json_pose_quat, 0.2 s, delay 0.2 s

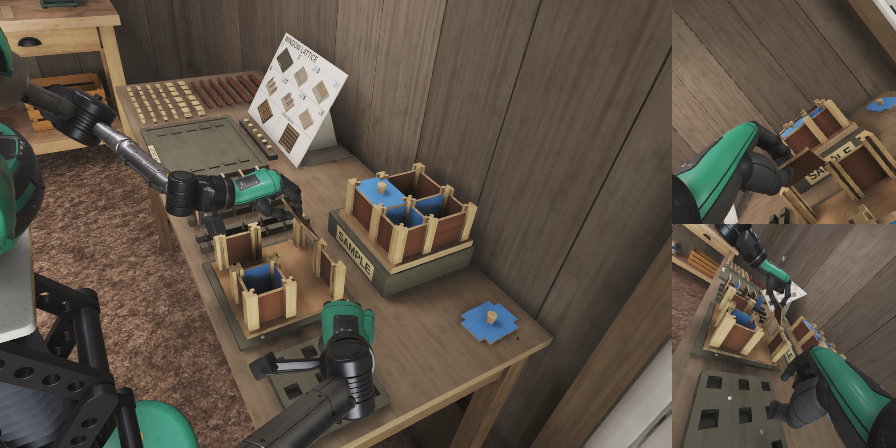R 442 -254 112, 18 30 -94, 46 82 35, 19, tips 15 23 125, 15 71 125, 6 43 74, -10 41 66, -21 39 59. L 503 34 158, 63 -1 -78, -77 4 -63, 1, tips 15 -38 124, 24 -54 125, 6 -54 125, -10 -43 56, -22 -42 51. Base. Camera 190 -638 703, 42 67 -61, 87 -48 6
{"right": {"position": [0.442, -0.254, 0.112], "rotation": [0.050, 0.252, 0.952, 0.168], "gripper": 0.019, "thumb": [0.015, 0.023, 0.125], "index": [0.015, 0.071, 0.125], "middle": [0.006, 0.043, 0.074], "ring": [-0.010, 0.041, 0.066], "little": [-0.021, 0.039, 0.059]}, "left": {"position": [0.503, 0.034, 0.158], "rotation": [0.239, -0.652, 0.680, -0.234], "gripper": 0.001, "thumb": [0.015, -0.038, 0.124], "index": [0.024, -0.054, 0.125], "middle": [0.006, -0.054, 0.125], "ring": [-0.010, -0.043, 0.056], "little": [-0.022, -0.042, 0.051]}, "base": [0.000, 0.000, 0.000]}

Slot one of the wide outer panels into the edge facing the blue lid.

{"right": {"middle": [0.006, 0.044, 0.075], "little": [-0.022, 0.040, 0.059]}, "left": {"position": [0.517, 0.034, 0.165], "rotation": [0.160, -0.675, 0.703, -0.158], "gripper": 0.000, "thumb": [0.015, -0.050, 0.120], "index": [0.022, -0.048, 0.123], "middle": [0.006, -0.047, 0.122], "little": [-0.021, -0.041, 0.052]}}
